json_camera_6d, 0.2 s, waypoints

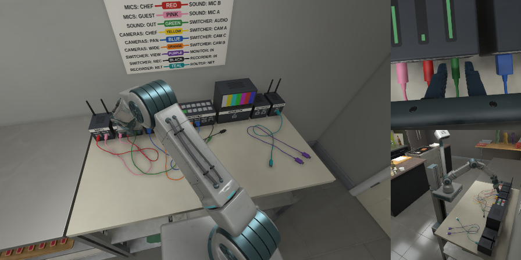R -320 11 914, -7 31 95, 98 -14 12, 26. Base. Camera 737, 0 -67 -74
{"arm": {"position": [-0.320, 0.011, 0.914], "rotation": [-0.176, -0.940, 0.291, 0.982, -0.145, 0.124], "gripper": 0.026}, "base": [0.000, 0.000, 0.000]}

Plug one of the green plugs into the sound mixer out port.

{"arm": {"position": [-0.321, 0.011, 0.913], "rotation": [-0.178, -0.940, 0.291, 0.981, -0.147, 0.126], "gripper": 0.028}, "base": [0.000, 0.000, 0.000]}
